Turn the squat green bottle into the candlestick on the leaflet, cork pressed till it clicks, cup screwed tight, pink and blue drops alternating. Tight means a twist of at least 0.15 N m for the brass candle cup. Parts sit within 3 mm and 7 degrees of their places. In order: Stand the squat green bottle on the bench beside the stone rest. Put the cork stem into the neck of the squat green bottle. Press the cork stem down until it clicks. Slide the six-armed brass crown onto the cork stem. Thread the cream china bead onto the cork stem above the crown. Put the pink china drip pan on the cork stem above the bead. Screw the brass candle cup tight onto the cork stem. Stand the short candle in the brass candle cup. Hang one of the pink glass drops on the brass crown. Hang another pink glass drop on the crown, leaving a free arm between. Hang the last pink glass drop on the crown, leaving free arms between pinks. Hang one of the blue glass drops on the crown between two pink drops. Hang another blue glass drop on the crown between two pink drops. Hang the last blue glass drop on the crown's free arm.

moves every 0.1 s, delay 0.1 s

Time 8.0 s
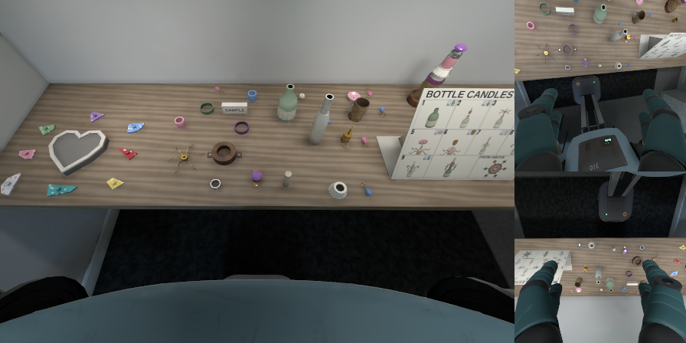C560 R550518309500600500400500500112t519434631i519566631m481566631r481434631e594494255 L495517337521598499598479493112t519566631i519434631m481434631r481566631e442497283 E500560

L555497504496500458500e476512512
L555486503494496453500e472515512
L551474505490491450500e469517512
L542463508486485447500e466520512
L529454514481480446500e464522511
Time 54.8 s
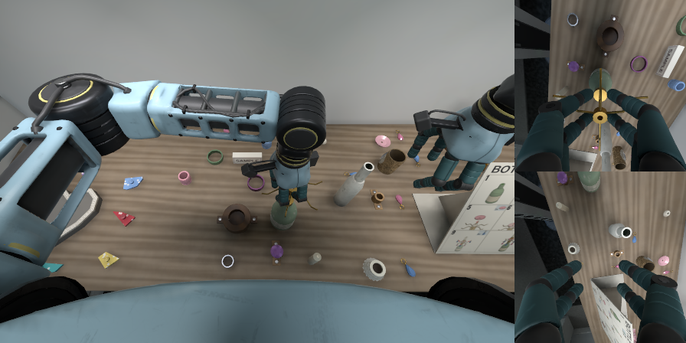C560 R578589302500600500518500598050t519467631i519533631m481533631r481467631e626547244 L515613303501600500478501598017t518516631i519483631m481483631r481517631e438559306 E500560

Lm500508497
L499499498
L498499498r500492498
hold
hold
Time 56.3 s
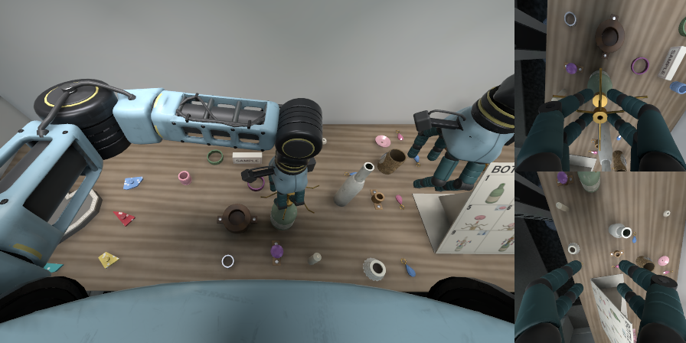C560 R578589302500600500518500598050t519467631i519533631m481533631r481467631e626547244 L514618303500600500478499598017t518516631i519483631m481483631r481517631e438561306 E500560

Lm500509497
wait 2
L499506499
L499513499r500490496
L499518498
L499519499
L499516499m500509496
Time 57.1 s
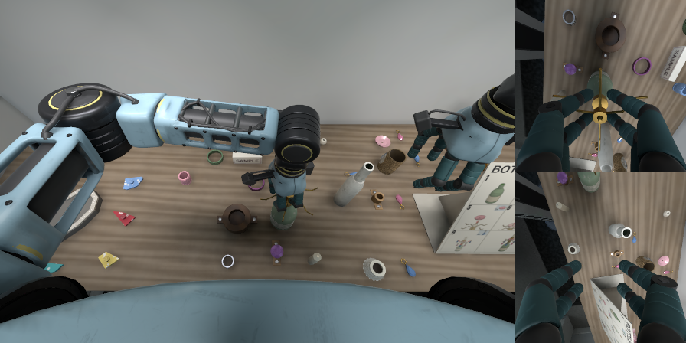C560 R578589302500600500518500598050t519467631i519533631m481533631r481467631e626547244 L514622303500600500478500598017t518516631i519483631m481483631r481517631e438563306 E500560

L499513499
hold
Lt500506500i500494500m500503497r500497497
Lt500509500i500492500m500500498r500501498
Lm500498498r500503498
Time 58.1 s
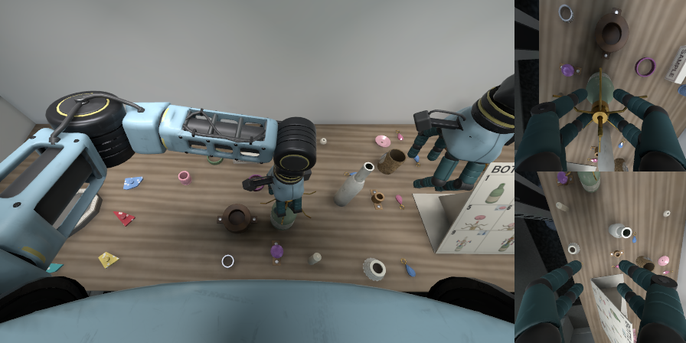C560 R578589302500600500518500598050t519467631i519533631m481533631r481467631e626547244 L514627303500600500478500598034t518525631i519475631m481479629r481521629e438565305 E500560

hold
hold
R497500510501497500500t500505500i500495500m500495501r500505500 L499492499
R494503522502492499500 L499482499
R491512536504484497500t500505500r500505500 L498469499
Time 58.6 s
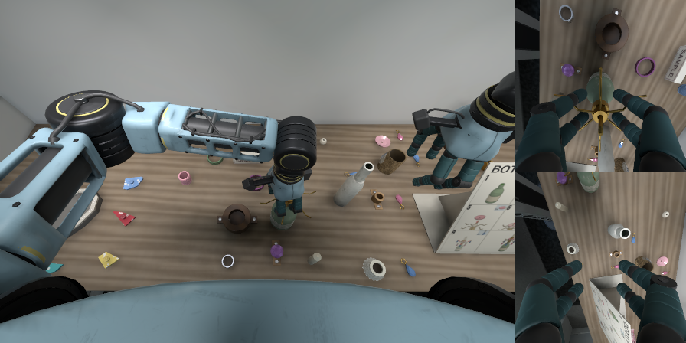C560 R578589303500600500517500599049t519468631i519533631m481532631r481467631e626547245 L514626303500600500478499598034t518525631i519475631m481475631r481525631e438565305 E500560

R489522546506478494500t500505499i500493499m500493499r500507499 L494461500
R488531553508472492500t500515496i500478494m500478493r500522494e487513543 L478462499e479480502
R487536557509468491500t500501500i500499500m500499500r500501500e484514543 L458469499
R487538558509465490500t500497501m500504501e483515539 L440476499
R486539559509465490500e480516538 L431479499
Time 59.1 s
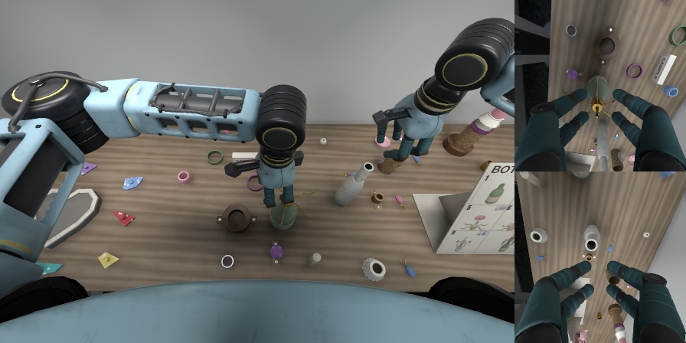C561 R574601327507599510477492597024t519479630i519519629m481518629r481481629e621553262 L505610303500600501478499598034t519525631i519475631m481475631r481525631e430558306 E500560

R487540559509465490500 L427481499
R487540559510465490500 L427482499
R488540559510465490500 L427483499
R489540559510465490500 L427483499
R489541558510465490500 L426482499
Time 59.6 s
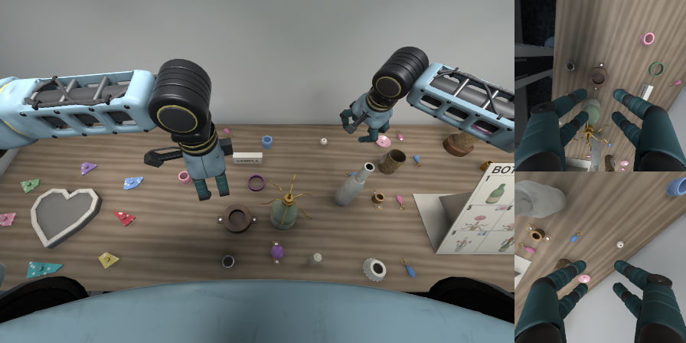C561 R570618351512596526433488574037t519473631i519527631m481526631r481473631e612560278 L477603303501600501479499598034t518525631i519475631m481475631r481525631e400554294 E500560

R489542557510466490500 L426482499
R490547551509469490500 L427483499
R492553543508473490500e465520522 L428483499
R494555532507479491500 L431483499
R496551521505485493500 L436484499
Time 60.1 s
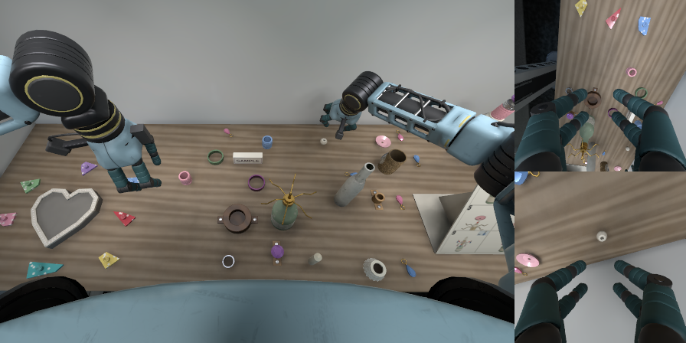C561 R565641378508590543404496528037t519473631i519527631m481527631r481473631e598569289 L441594304501600501479499598034t519525631i519475631m481475631r481525631e378550267 E500560

R498540511504491495500 L447487498
R500529504 L459490498
R501516501 L474494499
L485496499500500500500
R501502499 L492498499
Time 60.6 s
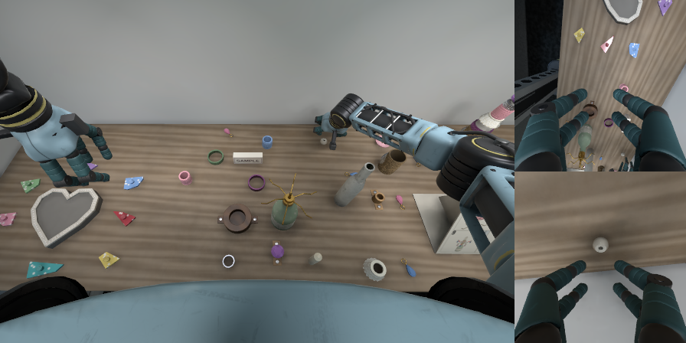C560 R564655383509588547402500518037t519473631i519527631m481527631r481473631e589576293 L422590304500600501478499598034t519525631i519475631m481475631r481525631e372548247 E500560

L494498499
hold
hold
hold
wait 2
R501499499
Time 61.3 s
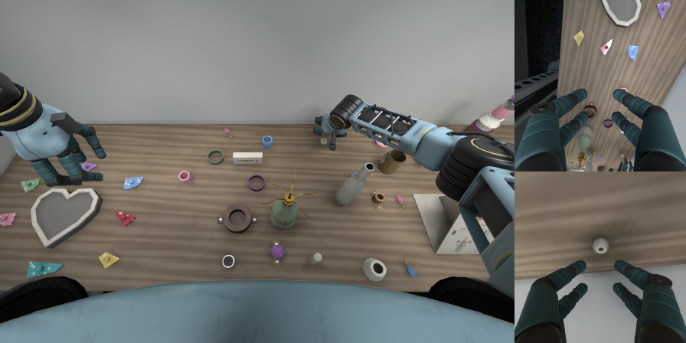C560 R564656383509588547402500518037t519473631i519527631m481527631r481473631e588577293 L419589304501600501479500598034t519525631i519475631m481475631r481525631e372547245 E500560

L502500499
hold
R501499499
hold
L501499498
hold
R500500499
R500506499
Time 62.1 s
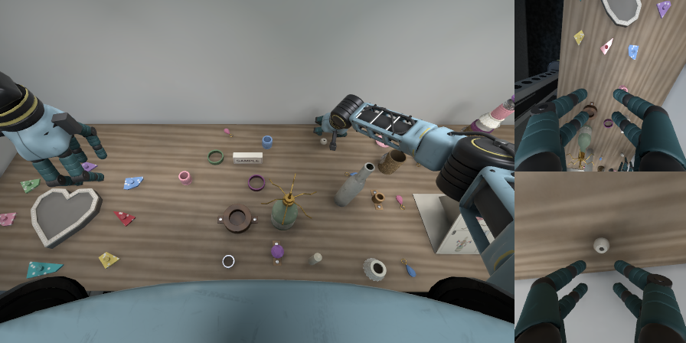C560 R564656383509588547402500518037t519473631i519527631m481527631r481473631e588577293 L420589304501600501479500598034t519525631i519475631m481475631r481525631e372547245 E500560

R499513499
R500519498
R499521498
R500518498
R500514498
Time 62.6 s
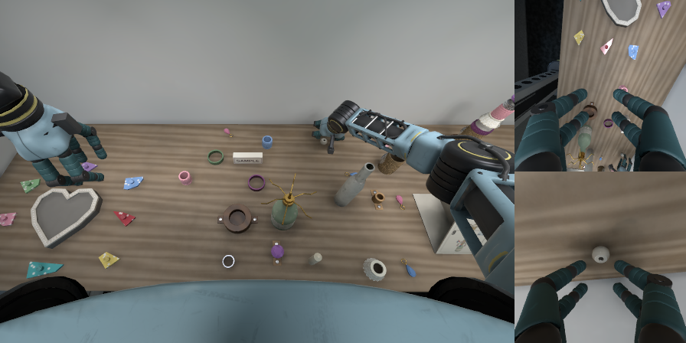C560 R564662383509588547402500518037t519473631i519527631m481527631r481473631e585579293 L420589304501600501479500598034t519525631i519475631m481475631r481525631e372547245 E500560

R501507499500499500500
hold
hold
hold
Rt500499500
Rt500505500i500490500m500495500r500510500
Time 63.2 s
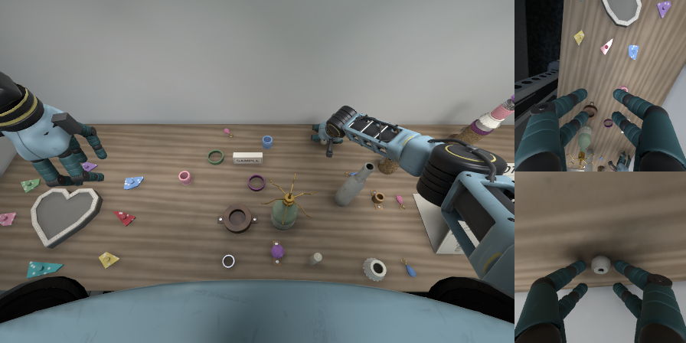C560 R564666383508588547401500517037t518473631i519527631m481527631r481473631e583581293 L420589304501600501479500598034t519525631i519475631m481475631r481525631e372547245 E500560

hold
Ri500494500m500495500r500505500
Rt500505500i500496500m500495500r500504500
Rt500505500i500497500m500495500
Rt500505500m500495500
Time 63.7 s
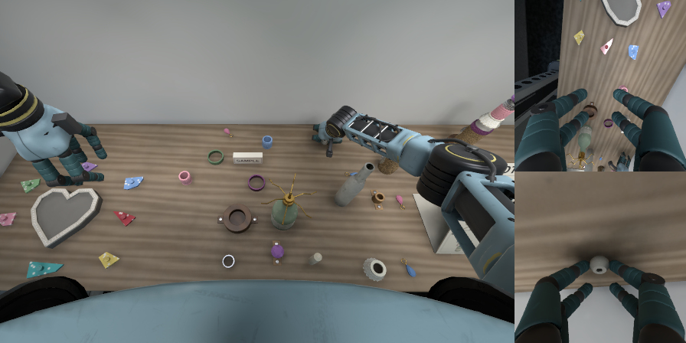C560 R564666383508588547401500517024t518479631i519519631m481521631r481481631e583581293 L420589304501600501479500598034t519525631i519475631m481475631r481525631e372547246 E500560

R500500499t500503499i500495499m500495499r500505499
Rt500505498i500491497m500493497r500508497
R500497499
R501490499t500504499i500493498m500497499r500504499
R501482499r500500501
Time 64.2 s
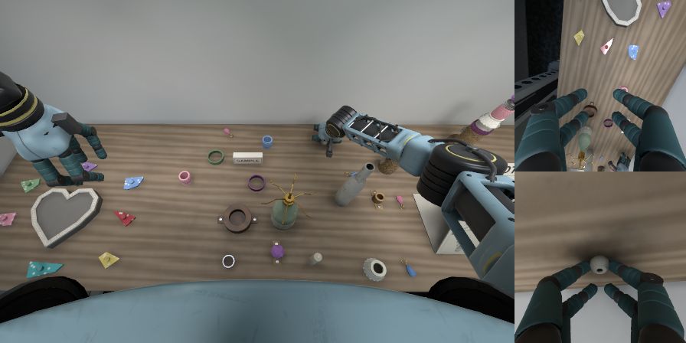C561 R564665383508588547401500517020t518481631i519517631m481513629r481489629e583581293 L420589304501600501479500598034t519525631i519475631m481475631r481525631e372547245 E500560

R501475499i500494499m500501501r500499501
R500476499
R500482499
R500489499
hold
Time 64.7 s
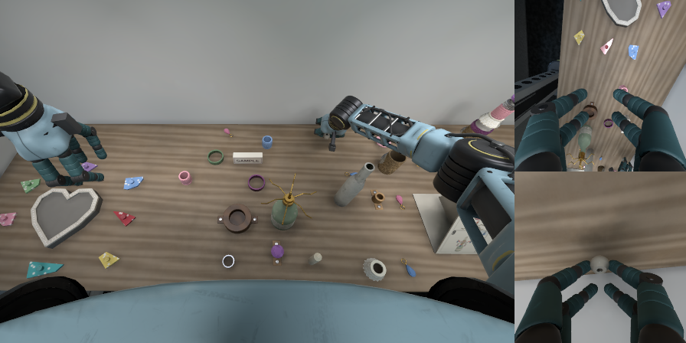C560 R564657383508588547401500517020t518481631i519518631m481513630r481489630e588577293 L420589304501600501479500598034t519525631i519475631m481475631r481525631e372547245 E500560

hold
hold
R497495492499497500500
R492489484497494499500e512491497
R485481473496488499500e521485494
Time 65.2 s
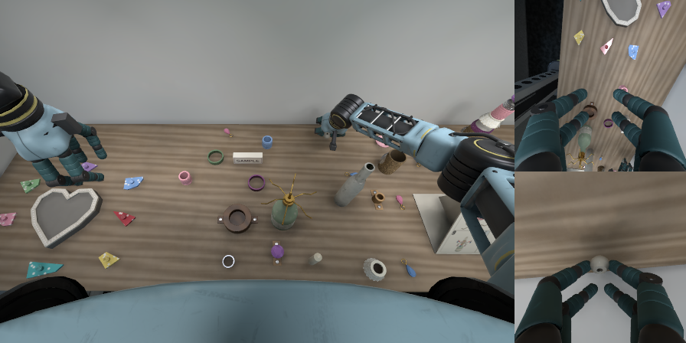C561 R563655382508588547401500515020t518481631i519518631m481513630r481489630e589577292 L420589304501600501479500598034t519525631i519475631m481475631r481525631e372547245 E500560

R480474464495482498500
R475467456494475498500
R473462451493470498500i500492497m500499499r500501499
R472460449494465499500t500505499i500491497m500498499r500502499
R472459450495462500500i500490497m500497499r500503499
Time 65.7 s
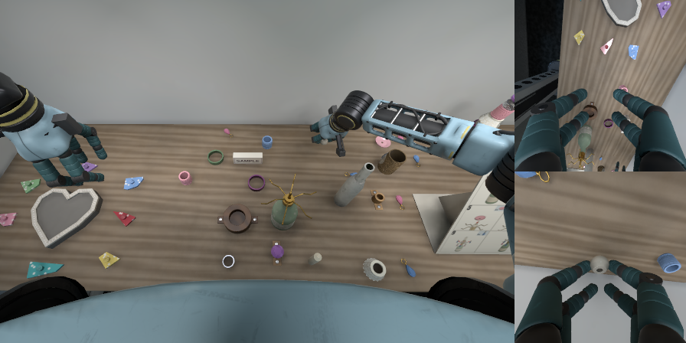C560 R554644367498591541401504486020t518481631i519518631m481513630r481489629e601569287 L420589304501600501479500598034t519525631i519475631m481475631r481525631e371547245 E500560

R472459452495460501500
R474460454496459502500
R475461456497458502500t500506498i500491497
R475462457497458503500
R475462458497458503500
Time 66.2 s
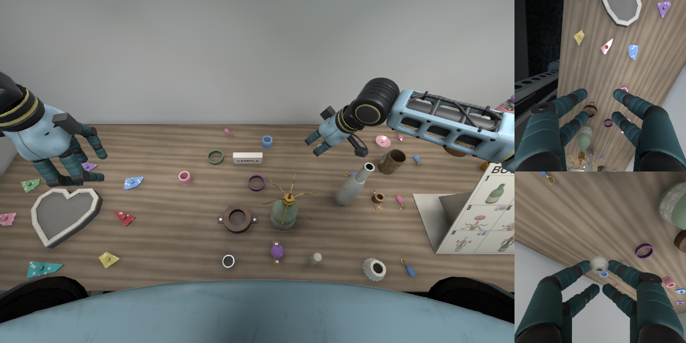C560 R540624343474593526431501428019t518481631i519517631m481510629r481491628e611561280 L420589304501600501479500598034t519525631i519475631m481475631r481525631e371547246 E500560

R475462458497458503500
R473464455498458504500e500489502
R471467452498459504500
R468476447500462506500
R467485444501467507500
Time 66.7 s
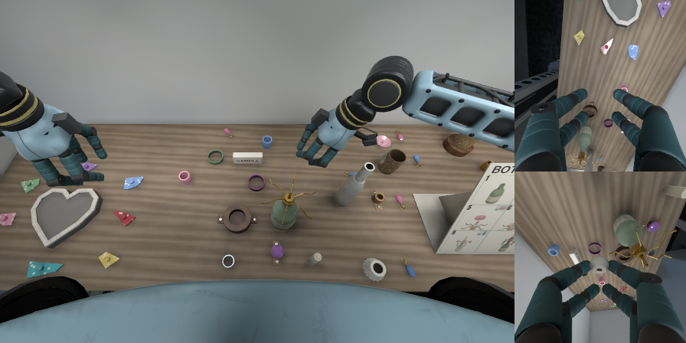C560 R528608323460592502487497401019t518481631i519517631m481510629r481492628e613556278 L420589304501600501479500598034t519525631i519475631m481475631r481525631e371547246 E500560

R469495446502474508500
R474503454501480507500
R483510470501487505500
R491514484
R497511494t500505498i500492497m500501500r500499500
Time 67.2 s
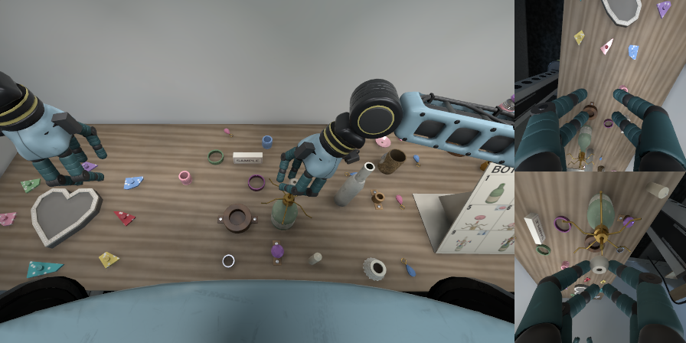C560 R516608304454588490521500402019t518481631i519517631m481510629r481492628e612558279 L420589304501600501479500598034t519525631i519475631m481475631r481525631e372547246 E500560

Rt500503499i500494498m500503501r500497501
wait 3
R501500499
hold
hold
R501504499
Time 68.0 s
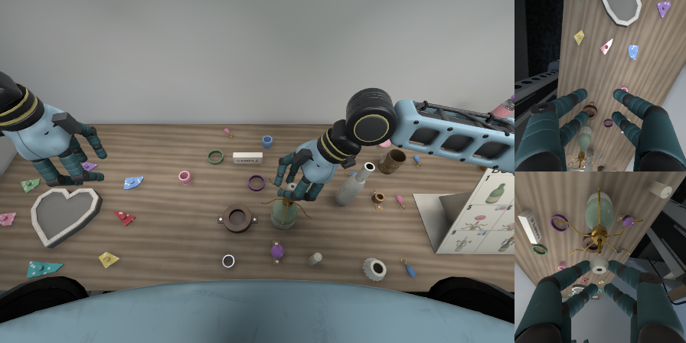C560 R516611303453588489522500402020t518481631i519517631m481513629r481489629e612560279 L420589304501600501479500598034t518525631i519475631m481475631r481525631e372547246 E500560

R501508499e499499501
R501510498
R500509499
R500508499
R500507499
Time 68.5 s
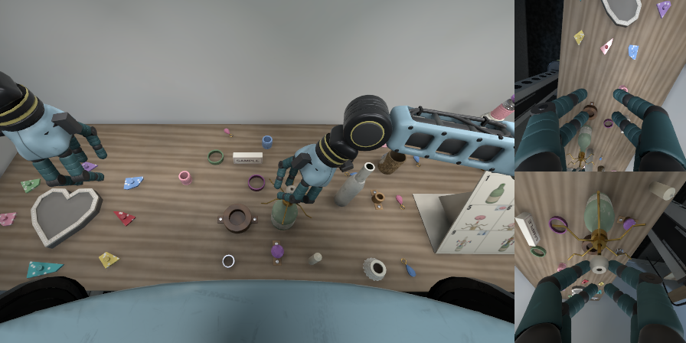C560 R516614303453588489522500402020t518481631i519517631m481513629r481489629e612560279 L420589304501600501479500598034t519525631i519475631m481475631r481525631e372547246 E500560

hold
R501502499
hold
hold
hold
R501507499
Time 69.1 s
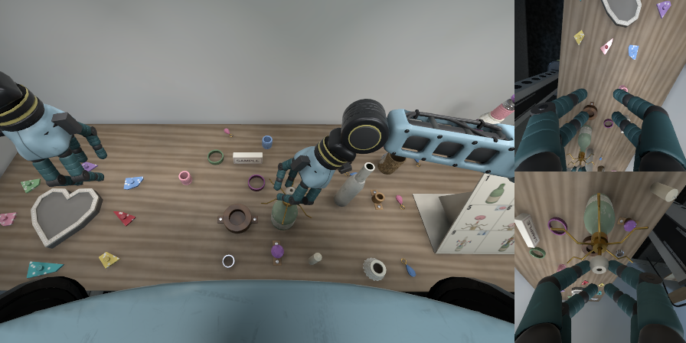C560 R516616303453588489522500402020t518481631i519517631m481513629r481489629e612561279 L420589304501600501479500598034t519525631i519475631m481475631r481525631e372547246 E500560

R500514499
R500517498
R501514499
hold
R501503499t500503499i500495498
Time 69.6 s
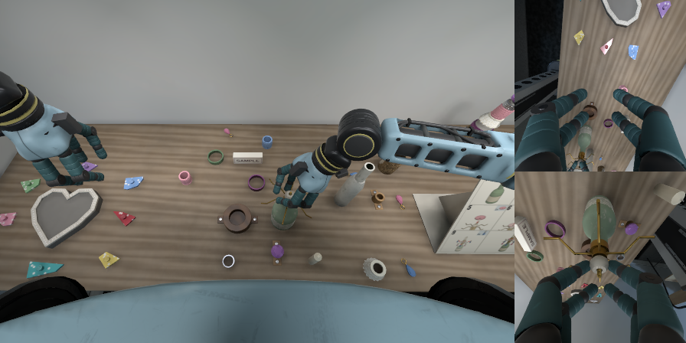C560 R516621303453588489522499402020t518481631i519517631m481513629r481489629e611563279 L420589304501600501479500598034t519525631i519475631m481475631r481525631e372547246 E500560

Rt500501500i500499500
Rt500499500i500501500m500501500r500499500
Rt500497500i500503500m500504500r500496500
Rt500495500i500505500m500506500r500494500
Rt500491500i500510500m500511501r500487501
Rt500495500i500508500m500510501r500488501
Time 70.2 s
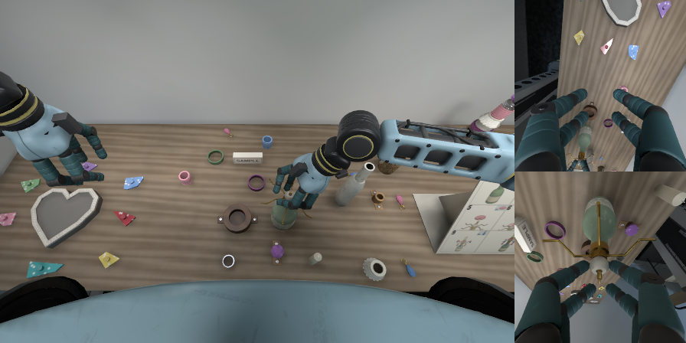C560 R516622303453588489522500402028t518477631i519521631m481517630r481485629e611563279 L420589304501600501479500598034t519525631i519475631m481475631r481525631e372547246 E500560

Rm500508501r500490501
Rm500505501
Rr500497501
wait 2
R500492499
R501483499t500494500i500506500m500507500r500494500
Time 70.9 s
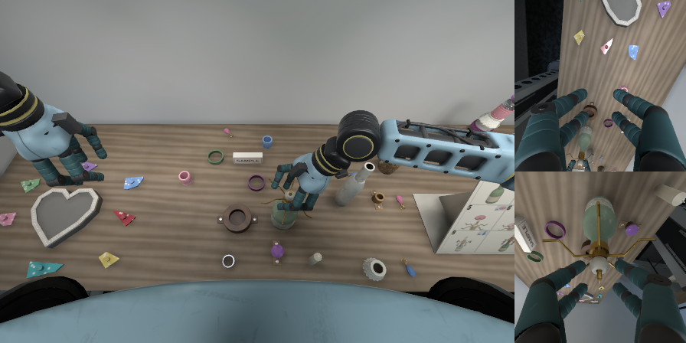C560 R516622303453588489522500402039t518473631i519527631m481526631r481473631e611563279 L420589304501600501479500598034t519525631i519475631m481475631r481525631e372547246 E500560

R503472502500501499500t500491500i500509500m500510500r500490500
R509467508499503498500r500491500
R521475522497509494500
R532489535495516490500
R539503543494524485500
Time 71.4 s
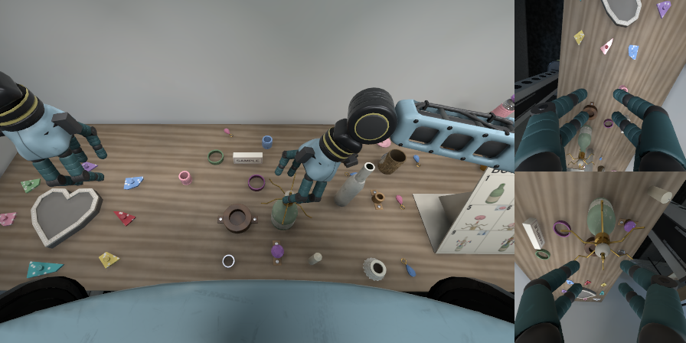C560 R519611307455589490517498402055t518464631i519535631m481535631r481465631e612559279 L420589304501600501479500598034t519525631i519475631m481475631r481525631e372547246 E500560

R541511545495529482500e495492508
R540516544495533480500e491494512
R539518543496534479500e488496515
R539521543497534480500e485499517
R539523543498531481500e484501517
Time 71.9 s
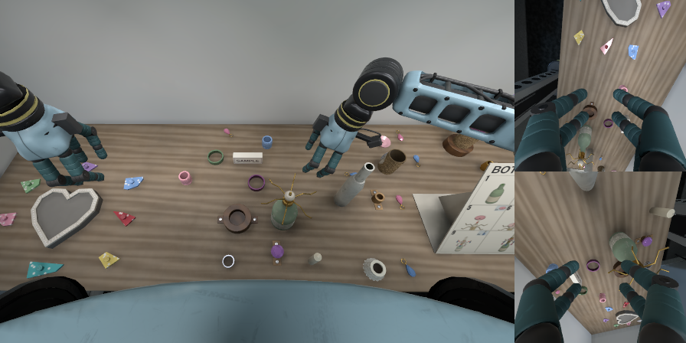C560 R537616326477597496472490405056t518464631i519536631m481536631r481464631e610556282 L420589304501600501479499598034t519525631i519475631m481475631r481525631e371547246 E500560

R536523539500525485500e485503515
R531521533501519488500e487504512
R522516523501513492500e490503509
R515511514501508495500
hold
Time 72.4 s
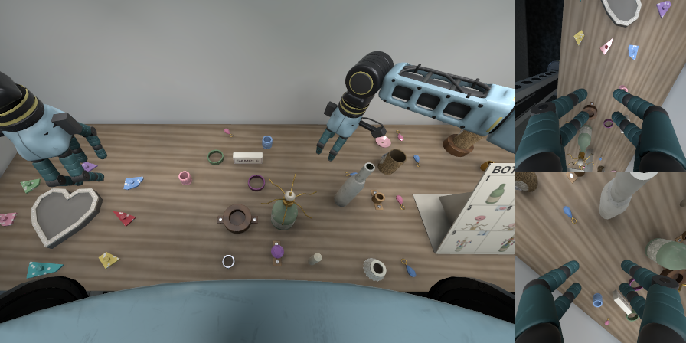C561 R552625343498600499438497421056t518464631i519536631m481536631r481464631e604557287 L420589304501600501479500598034t518525631i519475631m481475631r481525631e372547245 E500560

hold
R501501500
hold
hold
hold
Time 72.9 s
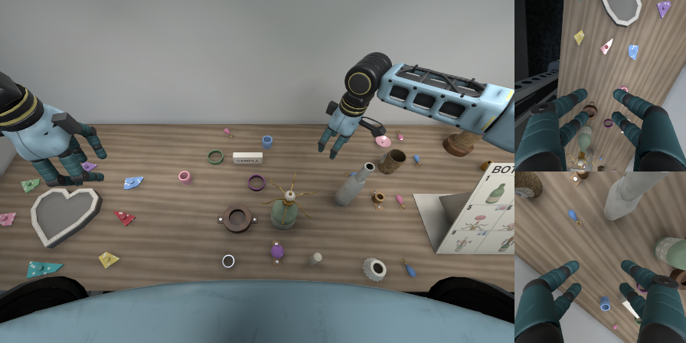C560 R554627345500600499436499423056t518464631i519536631m481536631r481464631e604557288 L420589304501600501479500598034t519525631i519475631m481475631r481525631e372547245 E500560

hold
B503497500
B510489500
B519477500
B527466500
B533459500
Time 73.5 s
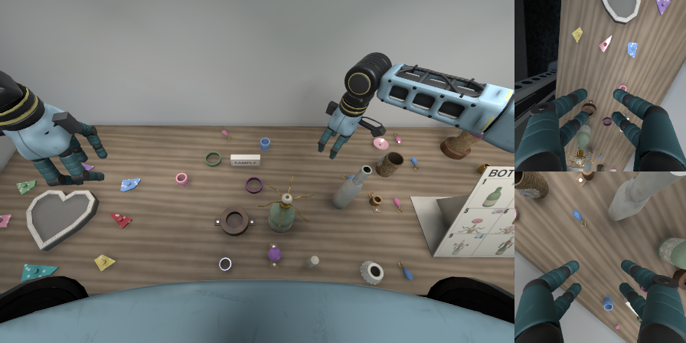C560 R555626346500600500436500423056t518464631i519536631m481536631r481464631e606557290 L421589305501600501479499598034t519525631i519475631m481475631r481525631e374548248 E500560

B536457500
B534459500
R497497497 B529465500
B521474500
B511486500
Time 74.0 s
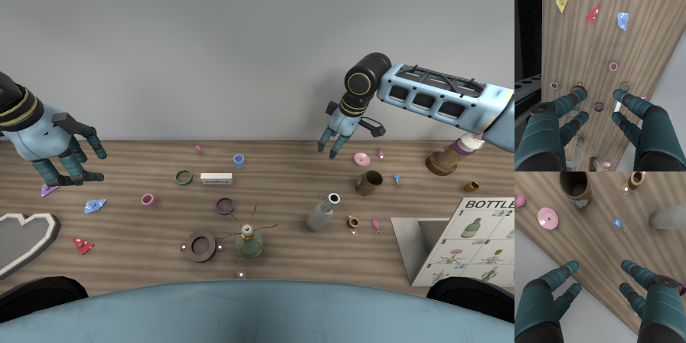C561 R553627344499600499436499423056t518464631i519536631m481536631r481464631e602557287 L419589304500600500479500598034t518525631i519475631m481475631r481525631e370547244 E500560

hold
hold
hold
hold
hold
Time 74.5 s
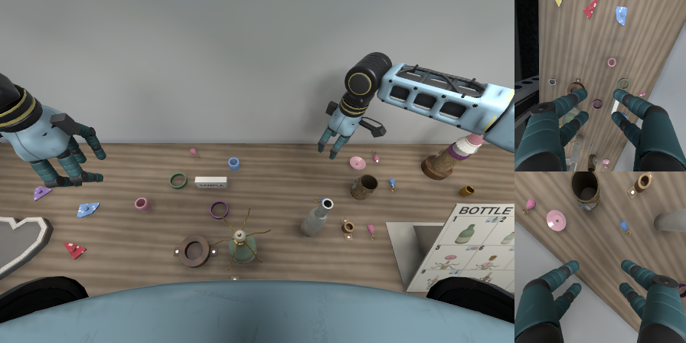C560 R554626345500600500436500423056t518464631i519536631m481536631r481464631e605557289 L420589304501600501479499598034t518525631i519475631m481475631r481525631e372547246 E500560

hold
hold
hold
hold
hold
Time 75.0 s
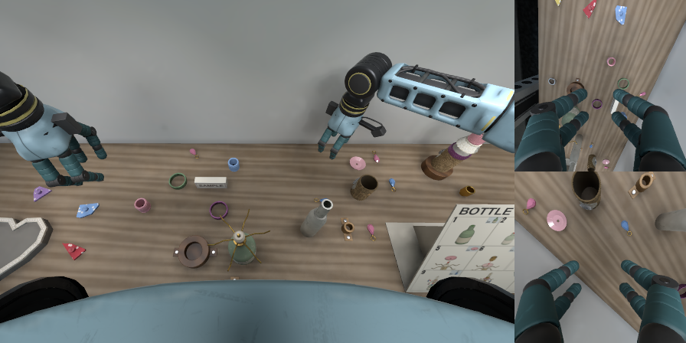C560 R554627345500600499436499423056t518464631i519536631m481536631r481464631e604557288 L420589304501600501479500598034t519525631i519475631m481475631r481525631e371547245 E500560

hold
hold
R506503501
R512507502
R522514505
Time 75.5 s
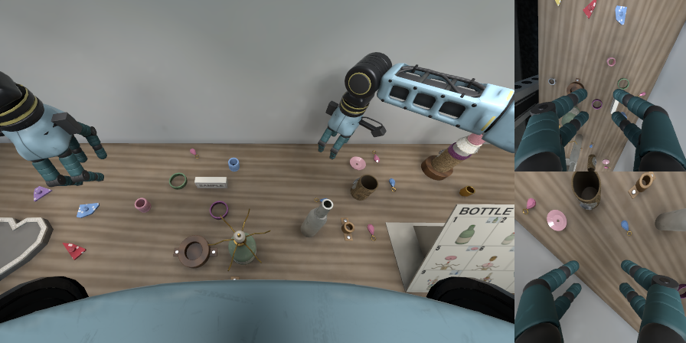C561 R554627345500600499436499423056t518464631i519536631m481536631r481464631e604557288 L420589304501600501479500598034t518525631i519475631m481475631r481525631e371547245 E500560

R531521509
R543529513
R551535516
R558539518
R559540518
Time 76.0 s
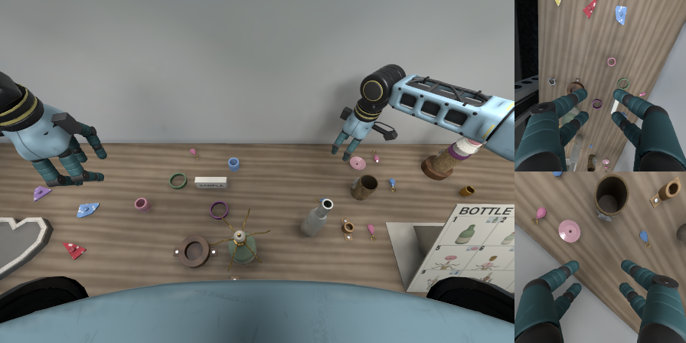C560 R567636349499600499436499423056t518464631i519536631m481536631r481464631e605561286 L420589304501600501479499598034t518525631i519475631m481475631r481525631e372547246 E500560

R554539515
R544536512
R529531508
R515524504
R505514501
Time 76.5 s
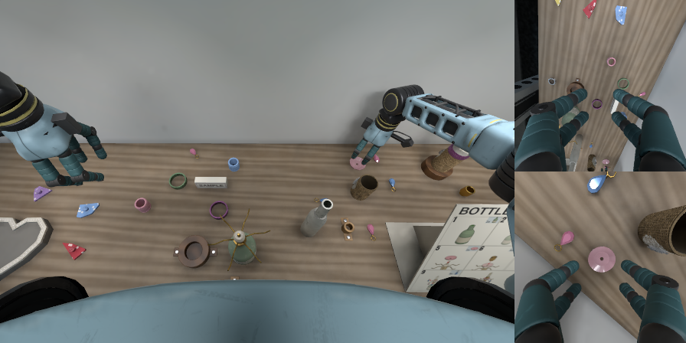C560 R591654357499600499436498423056t518464631i519536631m481536631r481464631e601569287 L420589304501600501479499598034t519525631i519475631m481475631r481525631e371547245 E500560

R501506500
hold
hold
hold
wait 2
R496504494e501498500
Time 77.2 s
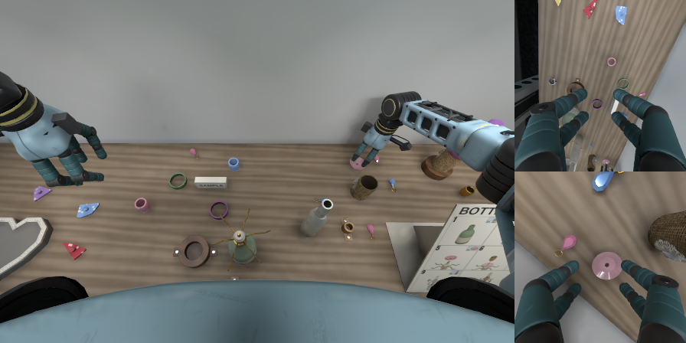C560 R592658357500600499436499423056t518464631i519536631m481536631r481464631e599571288 L420589304501600501479500598034t519525631i519475631m481475631r481525631e371547245 E500560

R492510490
R493517491
R496521495501500500500
R498520498
R500515498
